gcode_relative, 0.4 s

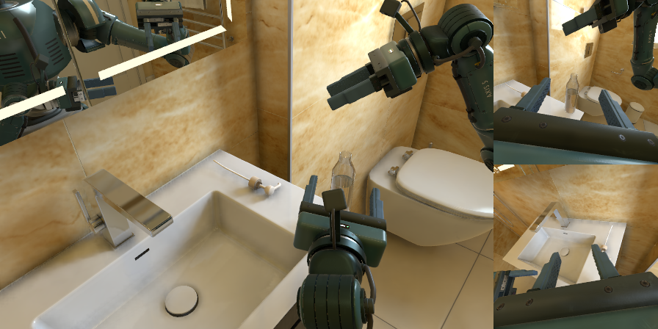R 536 -170 282, 70 51 -50, 54 -84 -11, 53. L 443 -50 197, 45 -89 -7, -89 -44 -11, 82. Camera 242 359 583, 56 -57 -60, -74 -66 -6

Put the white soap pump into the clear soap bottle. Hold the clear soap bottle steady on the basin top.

T1 G91 G1 X72.6 Y4.2 Z-75.8 A-9.0 B13.6 C-14.0 S52.5
T2 G91 G1 X30.2 Y-71.5 Z-67.0 A-2.0 B5.0 C3.0 S80.0
